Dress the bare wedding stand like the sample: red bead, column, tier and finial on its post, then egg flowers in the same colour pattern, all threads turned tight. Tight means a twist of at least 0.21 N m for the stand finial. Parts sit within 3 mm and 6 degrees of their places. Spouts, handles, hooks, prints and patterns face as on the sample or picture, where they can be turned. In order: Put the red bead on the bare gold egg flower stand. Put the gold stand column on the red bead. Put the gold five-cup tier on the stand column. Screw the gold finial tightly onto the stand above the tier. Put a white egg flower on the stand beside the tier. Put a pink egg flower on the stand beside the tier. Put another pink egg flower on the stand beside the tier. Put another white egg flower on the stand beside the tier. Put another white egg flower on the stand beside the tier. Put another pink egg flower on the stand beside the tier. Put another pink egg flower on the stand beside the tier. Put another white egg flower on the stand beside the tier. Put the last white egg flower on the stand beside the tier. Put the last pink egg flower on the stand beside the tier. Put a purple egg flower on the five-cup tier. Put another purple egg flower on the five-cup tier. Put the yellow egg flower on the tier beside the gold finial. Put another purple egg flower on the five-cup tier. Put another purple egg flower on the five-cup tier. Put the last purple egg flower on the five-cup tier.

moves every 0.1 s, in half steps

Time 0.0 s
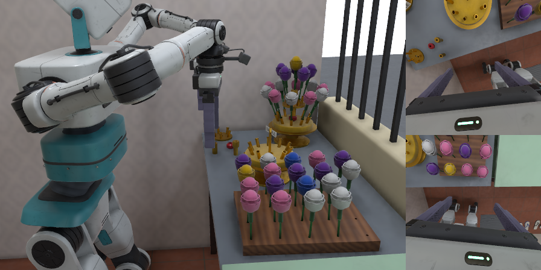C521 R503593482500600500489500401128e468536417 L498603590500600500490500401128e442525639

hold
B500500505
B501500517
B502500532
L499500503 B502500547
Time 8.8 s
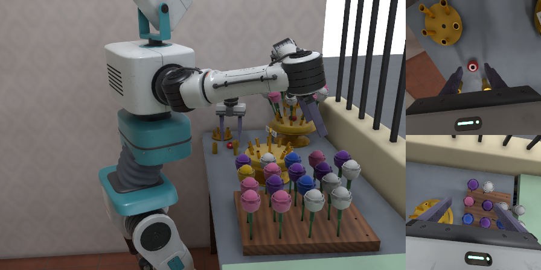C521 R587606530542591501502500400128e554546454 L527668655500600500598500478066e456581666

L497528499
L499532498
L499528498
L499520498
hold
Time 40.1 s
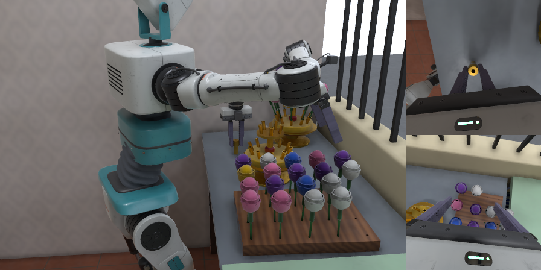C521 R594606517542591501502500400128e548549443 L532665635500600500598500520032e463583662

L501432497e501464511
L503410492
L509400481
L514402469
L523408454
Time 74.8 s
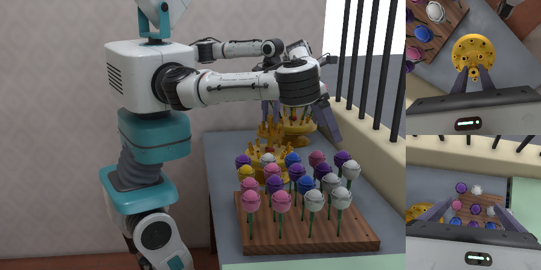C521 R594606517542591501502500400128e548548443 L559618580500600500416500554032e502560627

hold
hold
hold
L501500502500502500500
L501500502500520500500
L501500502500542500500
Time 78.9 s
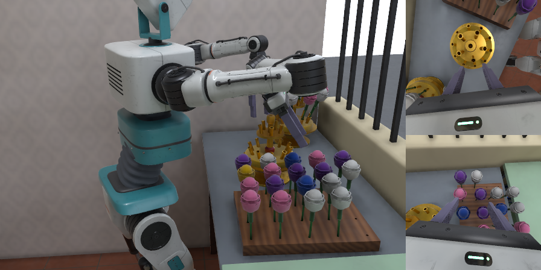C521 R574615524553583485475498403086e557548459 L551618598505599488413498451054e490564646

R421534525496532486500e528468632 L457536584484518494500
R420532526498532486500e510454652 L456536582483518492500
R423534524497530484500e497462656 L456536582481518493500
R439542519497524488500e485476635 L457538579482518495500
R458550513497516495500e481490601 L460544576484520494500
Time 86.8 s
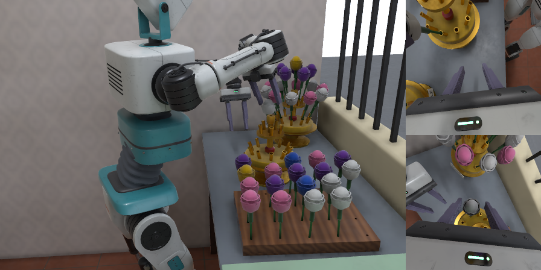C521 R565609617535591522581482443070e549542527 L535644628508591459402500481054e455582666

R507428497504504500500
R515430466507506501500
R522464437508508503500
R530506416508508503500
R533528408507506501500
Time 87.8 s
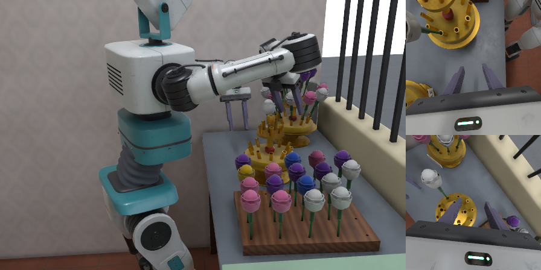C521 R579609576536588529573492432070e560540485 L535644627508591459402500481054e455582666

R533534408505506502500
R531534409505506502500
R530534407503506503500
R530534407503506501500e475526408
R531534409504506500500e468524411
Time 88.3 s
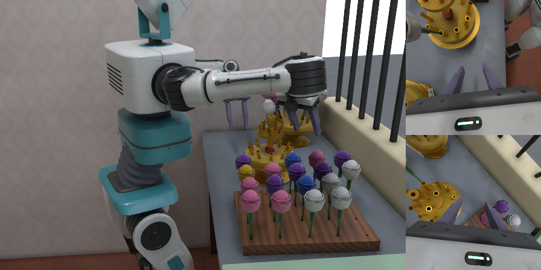C521 R588619550537587532569497428070e556548458 L535644628508591459402500481054e455582666

R530534411505506502500e463528414
R526542427505506502500e467530434
R520550447e477522460
R509560472500502500500
R503562492500502500500
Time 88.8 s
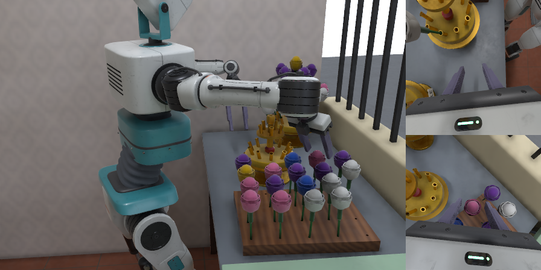C521 R593631536537587533567500426070e549555443 L535644627508591459402500481054e455582666

R502554499
R500540500
R500520500
R500506500
hold
hold
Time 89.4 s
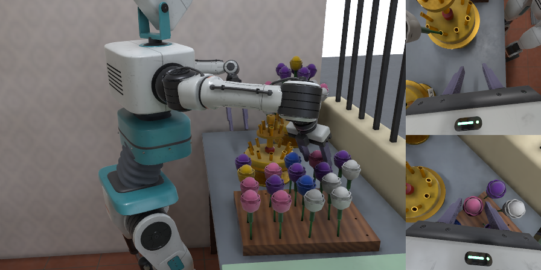C521 R593640536537587533567500425070e550558444 L535644628508591459402500481054e455582666

R498498501
R496498502500500500480
R498498501
hold
hold
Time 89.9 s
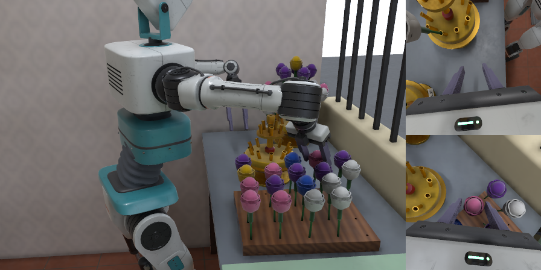C521 R592640536537587533567500425060e550558444 L535644628508591459402500481054e455582666

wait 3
R500500500500500500496
hold
hold
R500482500
R501462502
R502442504499498498500
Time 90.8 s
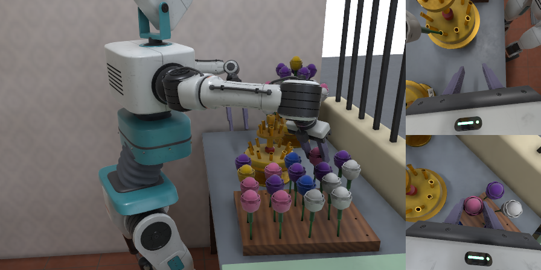C521 R593636536537587533567500425053e550557443 L535644627508591459402500481054e455582666

R501426506497496499500
R501416526495494498500
R501416550495494498500e522458543
R501430574494492496500e532454569
R501446588494492496500e534460583
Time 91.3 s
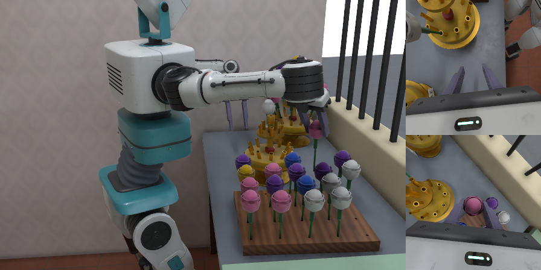C521 R593615546537587532571496429053e553548452 L535644628508591459402500481054e455581666

R500456595495492498500e531464596
R499456597495492498500
R493454596494492496500
R486454594496492495500
R478452591497492497500
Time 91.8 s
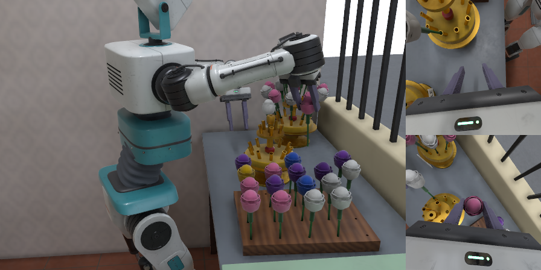C521 R591602573537588529576490435053e559539478 L535644628508591459402500481054e455581666

R470452589495492498500
R459452583494490496500
R447450577494490496500
R439450568494492496500
R431452560496492495500
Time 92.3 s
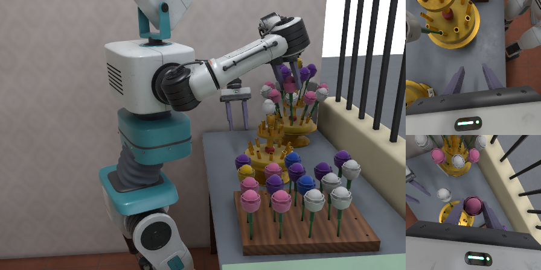C521 R579589595537589526580484443053e555531502 L535644628508591459402500481054e455581666

R423456553497492497500e467464557
R415456546495492498500
R411464541495490498500
R409474542494490496500
R411498541492490497500
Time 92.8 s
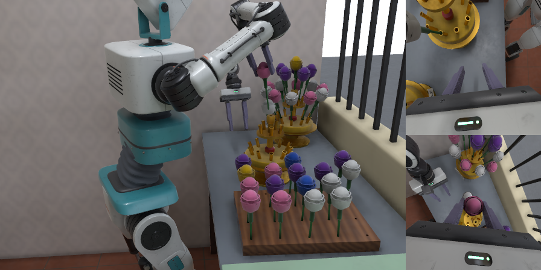C521 R555578608538589525584478451053e545522518 L535644628508591459402500481054e455581666

R418526538492488497500
R445564523492488497500
R476592509492490497500
R495600503495492498500 L502500499
R500594500497492499500
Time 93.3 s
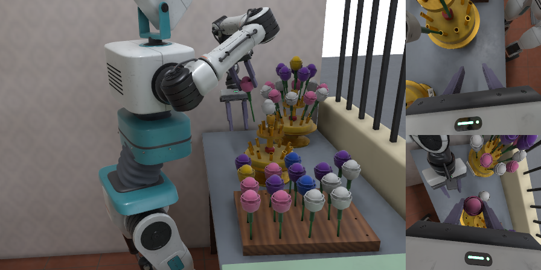C521 R543596613538590521588472461053e542528529 L535644628508591459402500481054e455581666

R500570496497494499500
R503544492
R502520495
R502504499
hold
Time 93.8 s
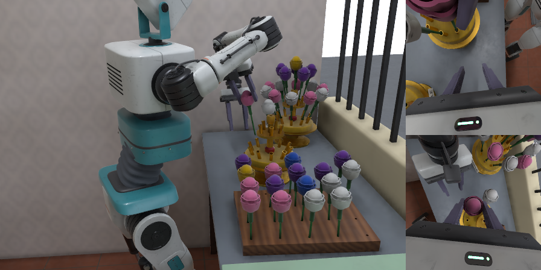C521 R543607613538590521589471463053e544533529 L535644627508591459402500481054e455581666

hold
R503506497497500499500
R506514493496502500500
R506518493
R505520491
R507524490
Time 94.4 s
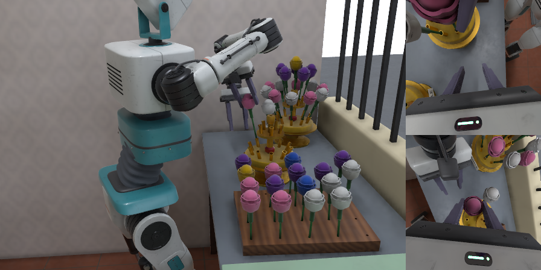C521 R544611611538590519588470463053e544534529 L535644628508591459402500481054e455581666

R507526490
R505526491e505504496
R505522491
R502512495
hold
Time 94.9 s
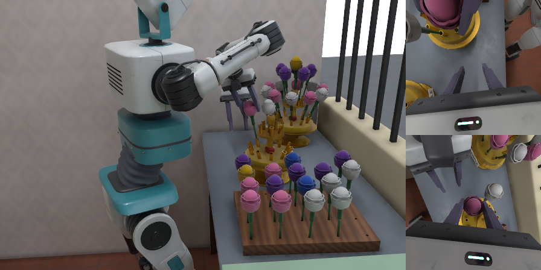C521 R546617609538590519588471463053e546536528 L535644627508591459402500481054e455582666

R500500500
hold
R500500500500500500517
hold
hold
hold
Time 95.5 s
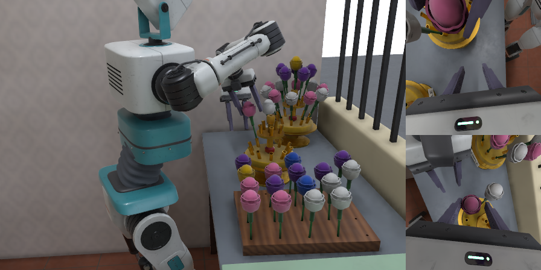C521 R546617609538590519588471463070e546536528 L535644627508591459402500481054e455581666

hold
hold
R496482506
R492462512
R490446518500502500500
R490436518501508497500
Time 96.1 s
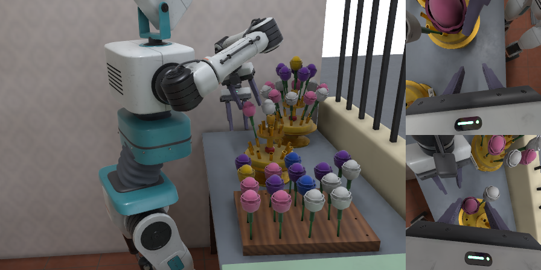C521 R544610611538590519588471462070e544533529 L535644627508591459402500481054e455581666

R493434510504520494500
R501440497506530493500
R505454482506534493500
R506470471507536492500
R507490457507536490500
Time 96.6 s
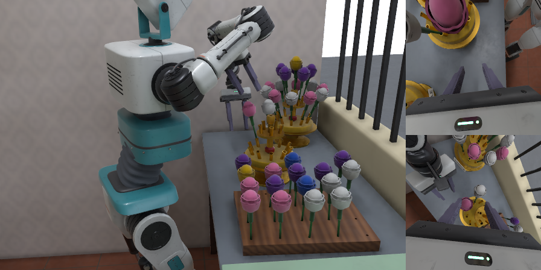C521 R544596609548587512572468439070e538525531 L535644627508591459402500481054e455582666

R508506446505536491500
R509514439506536493500
R510518436506536493500
R509520434506536493500
R507518435506536493500
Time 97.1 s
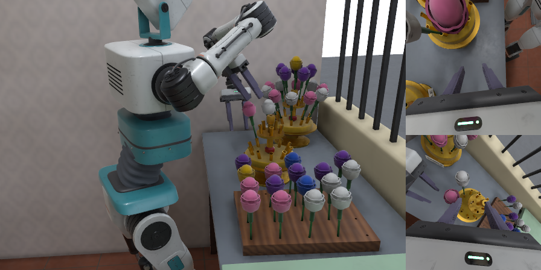C521 R547599592557582499545468416070e539523528 L535644627508591459402500481054e455582666

R507518433505538491500e500490491
R505518434505538491500e499492494
R506518436506536493500e503496492
R506520436506536493500
R507518433506536493500
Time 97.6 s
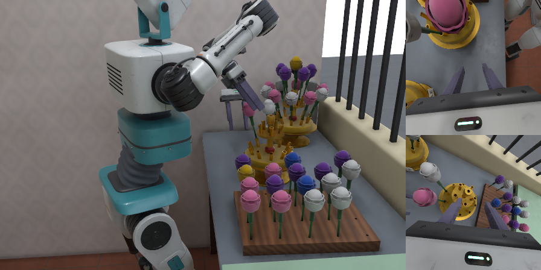C521 R549605574560578483510471405070e540521525 L535644627508591459402500481054e455581666

R505518434506536493500
R503520435506536493500
R506520436504536494500
R506518436503538492500
R503518435505538491500
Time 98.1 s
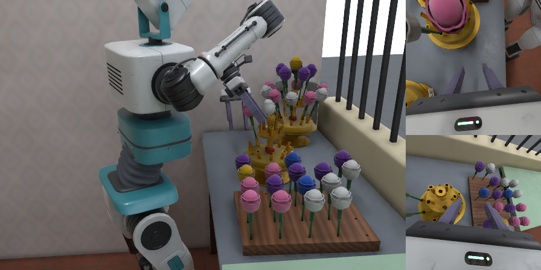C521 R550610555556575466475477406070e543522521 L535644627508591459402500481054e455581666

R503518435507536492500
R503520435506536493500
R504520437506536493500
R502518437506536493500e511500475
R501518436506536493500
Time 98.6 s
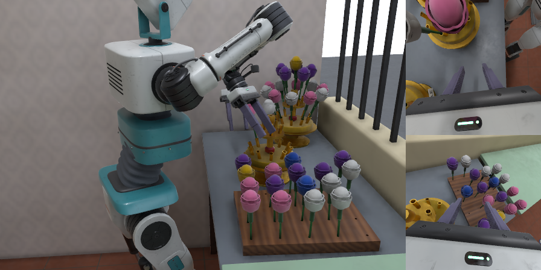C521 R551615537548574453442485420070e547523514 L535644627508591459402500481054e455582666

R501518436505536491500
R501520436505536491500
R502520437506536493500
R502520437506536493500
R501522440506534493500
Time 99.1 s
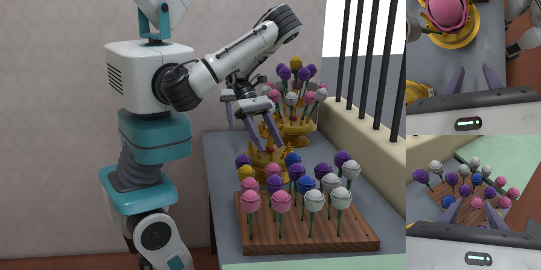C521 R551621519535574442417495444070e552525504 L535644627508591459402500481054e455582666

R502528446506530493500
R501538455504524494500
R500554476501514497500e523546492
R499564494e525562506
R500558500e517552514
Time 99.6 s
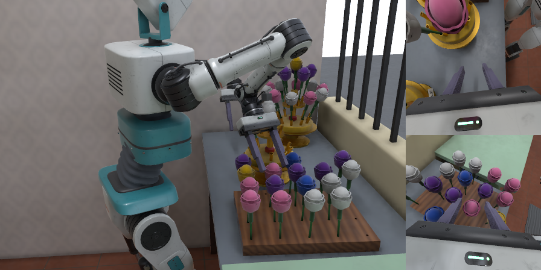C521 R551633510526574438408499460070e557535500 L535644627508591459402500481054e455582666

R501542502e512540508
R501522502502500499500e508528498
Re503510497
R501514497
hold
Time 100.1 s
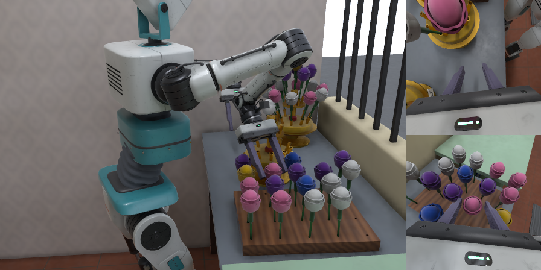C521 R551638510529573438408502460069e558539501 L534644628508591459402500481054e455582666

hold
R502518499
R504522500502500508481
R504524500
hold
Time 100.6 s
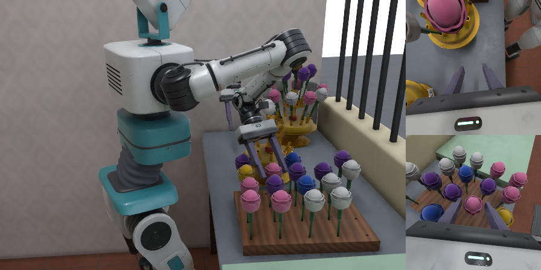C521 R552638511530572438408504460069e558540502 L534643628508591459402500481054e455582666

hold
hold
hold
hold
R501510497502500504496
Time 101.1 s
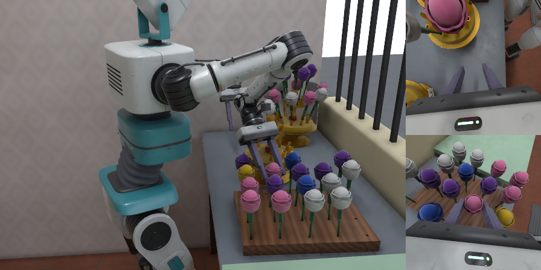C521 R552640511527574438408501460053e559541502 L535644627508591459402500481054e455582666

hold
hold
R502492499
R503474501503498501500
R504446500501494502500
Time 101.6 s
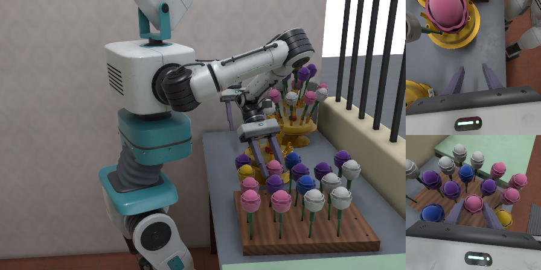C521 R552636510527575439409500459053e559539500 L535644627508591459402500481054e455582666

R504424505499488503500
R505412511500480504500
R509404520499472507500
R516406535500468509500
R520414548500466509500
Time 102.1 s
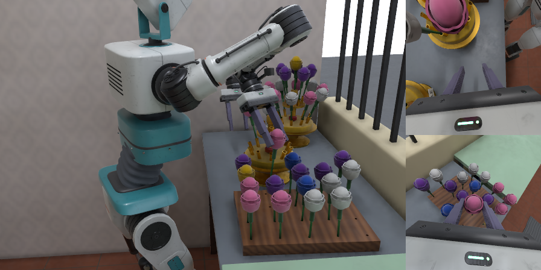C521 R554613515535577447420496441052e553524491 L535644627508591459402500481054e455582666

R524426562500466509500
R528436575501466506500e481470515
R530446585501468506500
R533456591502468508500
R535462594502468508500
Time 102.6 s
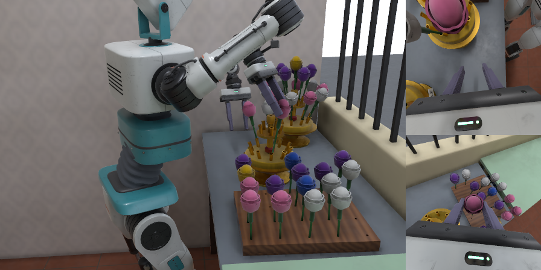C521 R563595539544581461445490417052e549518495 L535644627508591459402500481054e455582666

R535466596501470506500
R534466597503470505500
R533466595503470505500
R533466595503470505500
R534468597503470505500
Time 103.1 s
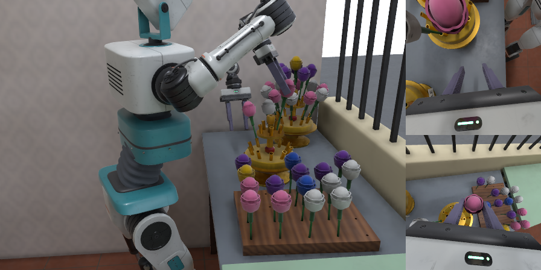C521 R572585566548584475471488405052e547519507 L535644627508591459402500481054e455582666

R534468597501470506500
R534466597501468506500
R534470597503468505500
R534476597503468505500
R532486593503466507500
